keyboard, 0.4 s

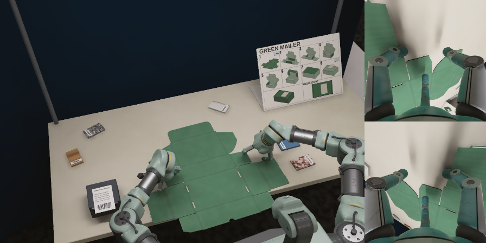R 255 1375 1193, -20 90 40, -25 34 -90, 80, tips 0 -49 146, 41 24 147, -42 24 146. L -140 1375 1069, -8 90 42, -72 -35 60, 81, tips 0 49 147, 43 -24 147, -41 -24 147. Base. Camera 1409, -3 70 71, 100 4 0

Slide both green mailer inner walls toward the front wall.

R> d17 f2 s22 k3 e1 l2 z6 index 1 0 0 L> d14 f2 s13 k3 e2 l1 z4
